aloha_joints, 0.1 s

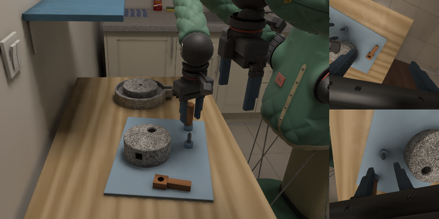R joints 128 6 -111 100 -54 71 -25, 625 208 119, 0 -1 -100, 96 27 0, 40. L joints 154 62 -128 110 122 -101 41, 609 415 302, 0 0 -100, 0 100 0, 110. Torso joints 469. Camera 898 924 571, -23 -84 -49, -97 24 3
[2.686, 1.082, -2.226, 1.918, 2.122, -1.766, 0.724, 1.00, 2.229, 0.102, -1.945, 1.746, -0.946, 1.233, -0.441, 0.36, 0.469]

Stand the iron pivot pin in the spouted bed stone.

[2.686, 1.082, -2.226, 1.919, 2.122, -1.765, 0.725, 1.00, 2.219, 0.092, -1.957, 1.748, -0.951, 1.209, -0.421, 0.36, 0.470]
